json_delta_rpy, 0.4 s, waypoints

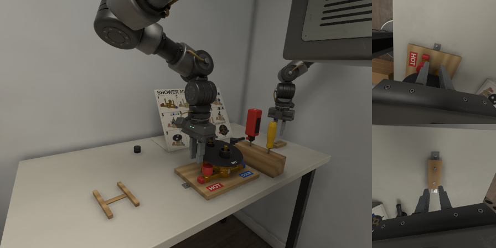R 449 -421 78, -1 0 -100, -96 -26 1, 23. L 390 139 99, 0 0 -100, 100 3 0, 25. Base. Camera -74 506 386, 79 -54 -29, -56 -83 4

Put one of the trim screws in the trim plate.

{"right": {"position": {"x": -2.0, "y": 0.0, "z": -50.2}, "rotation": {"roll": -0.1, "pitch": -0.2, "yaw": 0.4}}, "left": {"position": {"x": 0.5, "y": 0.8, "z": -0.4}, "rotation": {"roll": 0.0, "pitch": 0.1, "yaw": -0.1}}, "base": {"forward": -0.1, "left": 0.0, "turn_left": 0.0}}
